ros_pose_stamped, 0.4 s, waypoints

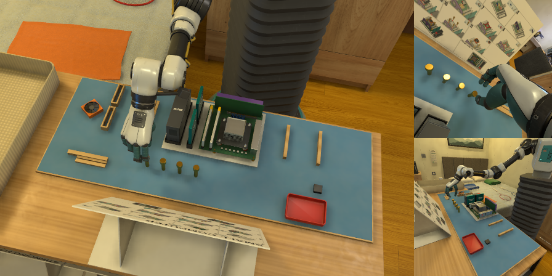R 570 -530 100, 0 0 -100, 94 -35 0, 29, tips 15 25 124, 23 69 125, 6 69 125, -10 40 66, -21 39 59. Base. Camera 1211 -505 1113, -54 12 -83, 15 99 5
pose: {position: {x: 0.5698, y: -0.5303, z: 0.0998}, orientation: {x: -0.820, y: -0.572, z: -0.001, w: 0.002}}
gripper: {position: 0.0295}
thumb: {thumb_x: 0.0147, thumb_y: 0.0248, thumb_z: 0.1243}
index: {index_x: 0.0235, index_y: 0.0692, index_z: 0.1251}
middle: {middle_x: 0.0065, middle_y: 0.0694, middle_z: 0.1254}
ring: {ring_x: -0.0099, ring_y: 0.0402, ring_z: 0.0665}
little: {little_x: -0.0209, little_y: 0.0393, little_z: 0.0592}
base: {forward: 0.0000, left: 0.0000, turn_left: 0.000}

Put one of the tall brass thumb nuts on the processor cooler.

pose: {position: {x: 0.5708, y: -0.5319, z: 0.0875}, orientation: {x: -0.820, y: -0.572, z: -0.001, w: -0.003}}
gripper: {position: 0.0298}
thumb: {thumb_x: 0.0148, thumb_y: 0.0244, thumb_z: 0.1244}
index: {index_x: 0.0242, index_y: 0.0688, index_z: 0.1250}
middle: {middle_x: 0.0065, middle_y: 0.0696, middle_z: 0.1255}
ring: {ring_x: -0.0099, ring_y: 0.0403, ring_z: 0.0667}
little: {little_x: -0.0206, little_y: 0.0393, little_z: 0.0591}
